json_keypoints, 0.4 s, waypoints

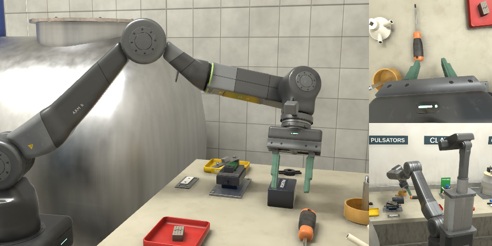R 722 2 74, -8 -43 -90, -99 14 2, 55. Camera 661 -903 367, -18 97 -18, 98 18 0
{"arm": {"points": [731.4, 53.8, 181.2, 759.4, -3.5, 72.8, 684.8, 6.8, 74.3]}}

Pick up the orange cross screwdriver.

{"arm": {"points": [759.3, 10.7, 166.0, 790.7, -44.6, 57.5, 716.0, -35.4, 57.3]}}
